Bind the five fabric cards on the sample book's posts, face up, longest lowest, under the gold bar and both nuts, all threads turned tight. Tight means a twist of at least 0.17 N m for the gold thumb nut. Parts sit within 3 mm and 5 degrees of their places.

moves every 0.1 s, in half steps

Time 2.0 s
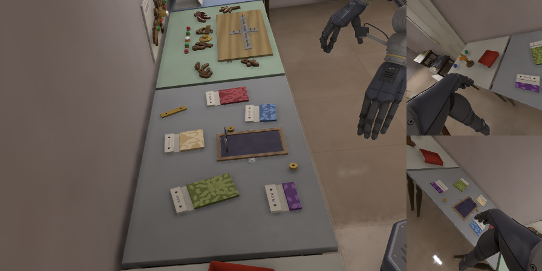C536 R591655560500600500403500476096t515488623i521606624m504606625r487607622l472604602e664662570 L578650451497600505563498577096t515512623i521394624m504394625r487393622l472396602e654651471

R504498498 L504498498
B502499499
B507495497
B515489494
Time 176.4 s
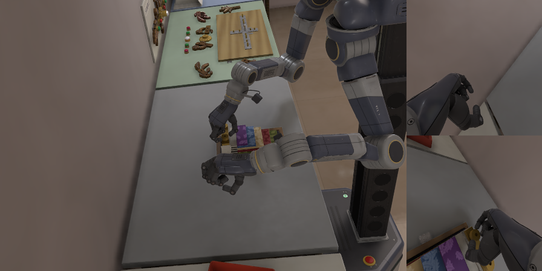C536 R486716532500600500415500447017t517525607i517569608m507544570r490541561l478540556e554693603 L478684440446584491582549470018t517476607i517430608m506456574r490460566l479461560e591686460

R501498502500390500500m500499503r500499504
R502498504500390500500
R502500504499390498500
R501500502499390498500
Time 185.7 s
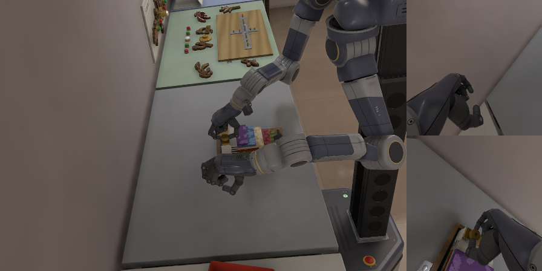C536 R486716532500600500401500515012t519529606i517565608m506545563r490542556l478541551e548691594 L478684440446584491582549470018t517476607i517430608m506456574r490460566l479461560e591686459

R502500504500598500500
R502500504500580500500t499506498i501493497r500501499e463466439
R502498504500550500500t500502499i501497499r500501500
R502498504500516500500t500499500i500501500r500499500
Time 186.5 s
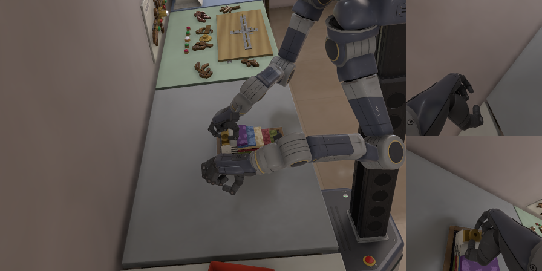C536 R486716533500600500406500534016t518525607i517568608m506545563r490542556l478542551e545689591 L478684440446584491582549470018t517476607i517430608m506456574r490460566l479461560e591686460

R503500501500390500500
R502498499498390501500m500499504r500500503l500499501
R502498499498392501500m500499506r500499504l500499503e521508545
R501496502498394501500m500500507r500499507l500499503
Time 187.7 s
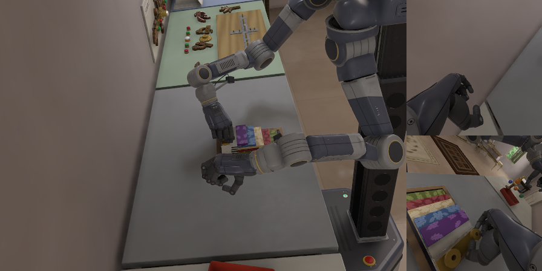C536 R486717533500600501552501415016t517525606i517569608m506543574r490540566l479539559e524675604 L478684440446584491582549470018t517476607i517430608m506456574r490460566l479461560e591686460

R502496499498400501500
R501496502498416501500
R502498504500448500500
R503498503500480500500
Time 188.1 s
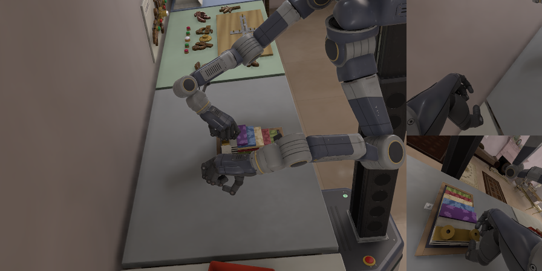C536 R486716532500600500592500460016t517525606i517569608m506543574r490540566l479539559e515662591 L478684440446584491582549470018t517476607i517430608m506456574r490460566l479461560e591686460

hold
hold
hold
hold
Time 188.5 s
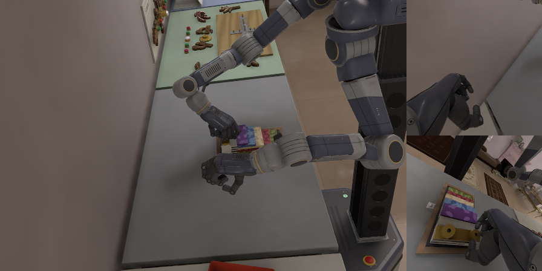C536 R486716532500600500592500462016t517525606i517569608m506543574r490540566l479539559e515662590 L478684440446584491582549470018t517476607i517430608m506456574r490460566l479461560e591686460

R501500502500500500500t501505500i501495500
R501500502500498500500
Ri501495500
Rt500499500i500498499
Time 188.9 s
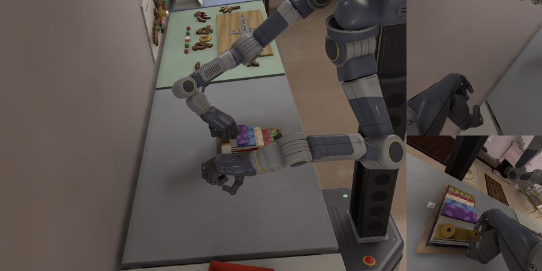C536 R486716532500600500593500462012t518528607i518566609m506543574r490540566l479539559e515662590 L478684440446584491582549470018t517476607i517430608m506456574r490460566l479461560e591686460

R503500503500502500500t500502498i501496497m500500499r500500499l500500499
R502500504500508500500t500505497i501493496m500500497r500500497l501500497
R501498502500534500500t500507497i501492496
R502498504500564500500i501492497m500500497r500500497l501501497e524542557
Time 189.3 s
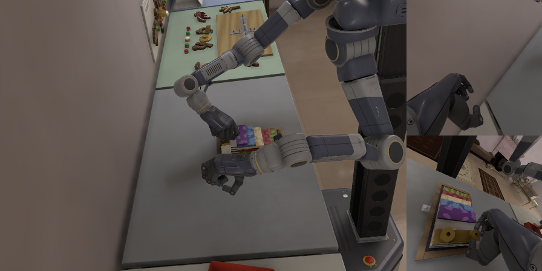C536 R486717532500600501584500446012t517528606i518565608m506543571r490540563l479539557e516664593 L478684440446584491582549470018t517476607i517430608m506456574r490460566l479461560e591686460

R502498504498588501500t500504499i500495499m500500497r500500497l501500497
R502500504498602501500m500500497
R501500502500610500500i501494498m500500497r500500497l500500498
R501500502500610500500t501505498i501493497m500500497l500500498
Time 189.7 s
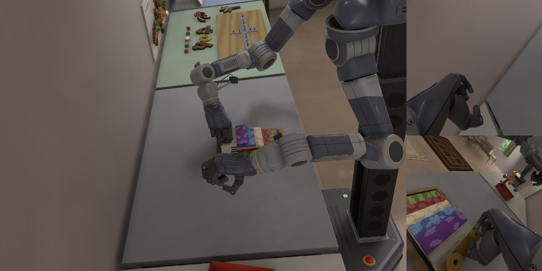C536 R486716532500600500523500403011t517528606i517566608m506544567r490540560l479539554e529679607 L478684440446584491582549470018t517476607i517430608m506456574r490460566l479461560e591686460

R501500502500610500500i501492497m500500497r500501497l500501498
R502500504500610500500t501506497m500500497
R502500504500610500500t501507497i502491496m500501498l500501499
R502500504500610500500m500501498r499501499
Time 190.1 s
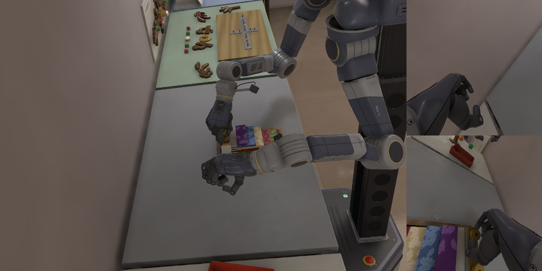C536 R486717532500600500453500412012t518528606i517566608m506544564r491541557l479540552e547690608 L478684440446584491582549470018t517476607i517430608m506456574r490460566l479461560e591686460

R502500504500608500500t500507497r499501499l500501499
R502500504500606500500m500501499
R502500504502608499500e483496466
R502500504502610499500r500501499l500501499
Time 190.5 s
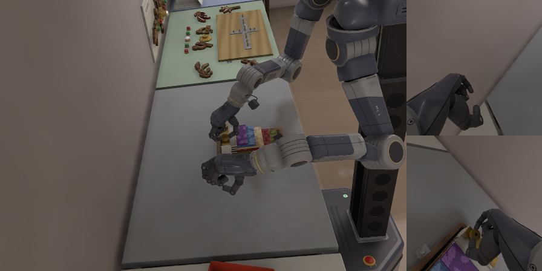C536 R486717532501600500401501484012t518528606i518566608m506545563r490542557l479541551e552692601 L478684440446584491582549470018t517476607i517430608m506456574r490460566l479461560e591686460

R502500504501610502500
R502500504501610502500
R502498504500598500500
R502498504500582500500t500506498i501493497
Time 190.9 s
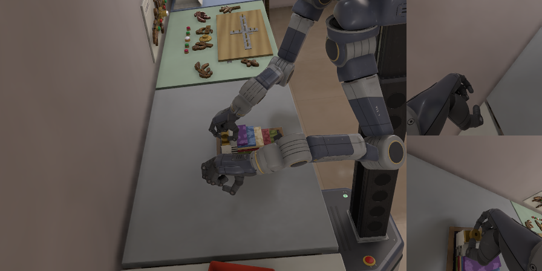C536 R486717532500600500418500557012t518528606i518565608m506545563r490543556l478542550e543687587 L478684440446584491582549470018t517476607i517430608m506456574r490460566l479461560e591686460

R502498504500550500500t500502499i500497499
Rt500499500i500501500
R502498504500476500500t500498500i500502500
R502498504500442500500t500497500i500503500
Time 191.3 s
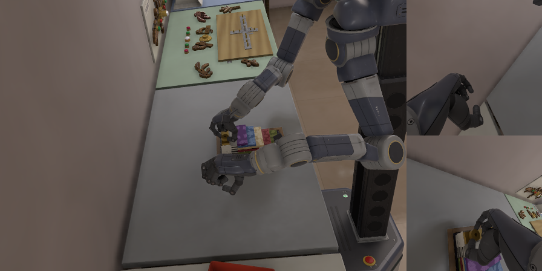C536 R486716532500600501418500558015t518526607i518567608m506545563r490543556l478542550e541685583 L478684440446584491582549470018t517476607i517430608m506456574r490460566l479461560e591686460

R502500504498418501500e524526568
R503500501498406501500i500502500
R504500500500400500500
R503498501500400500500t499500500i499501500m500499504r500500503l500498503
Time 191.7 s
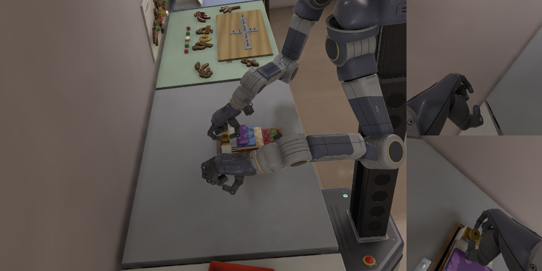C536 R486717533500600501400500491017t518525606i518569608m506545563r490543556l478542551e549691598 L478684440446584491582549470018t517476607i517430608m506456574r490460566l479461560e591686460

R503496501498412501500m500498507r500499504l500499503
R503498501498426501500m500498507r500498507l501498506
R501498502501454502500m500500506l501499503
Rm500500505r500500504l500500502
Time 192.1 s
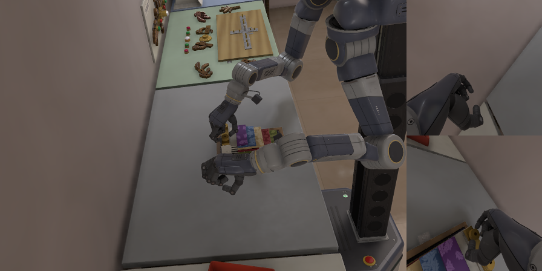C536 R486716533500600500414500449016t517525606i517569608m506543570r490541562l479540556e553693604 L478684440446584491582549470018t517476607i517430608m506456574r490460566l479461560e591686460

Rr500500502l500500502
Rm500500502r500500502
Rt500504500i500496500r500499502l501499503
R503500501499498498500t500505500i500494500
hold
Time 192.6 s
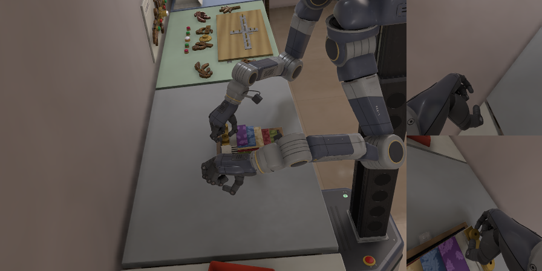C536 R486716532500600500415500448013t517528607i517567608m506543574r490540566l479539559e553693604 L478684440446584491582549470018t517476607i517430608m506456574r490460566l479461560e591686460

Rt500501500i500500499
R503500501t500500499i501497498
Rt500503498i501494497m500500497r500500497l500500498
R501500502498506501500t500506497i501491496
R501500502498528501500m500500497r500500497l501500497
